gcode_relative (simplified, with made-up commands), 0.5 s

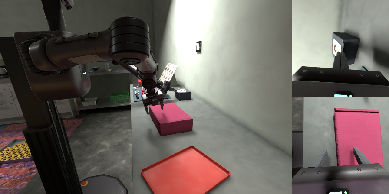R 477 -7 105, 19 37 -91, 98 1 20, 78. L 758 380 90, 91 3 -41, -41 2 -91, 0. Base. Camera 306 -732 431, 16 94 -31, 98 -19 -6

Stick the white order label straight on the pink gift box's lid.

T1 G91 G1 X65.5 Y-34.9 Z41.1 A-1.2 B2.7 C-1.2 S20.0
T2 G91 G1 X0.2 Y-0.3 Z0.0 A0.0 B0.0 C0.0 S0.1
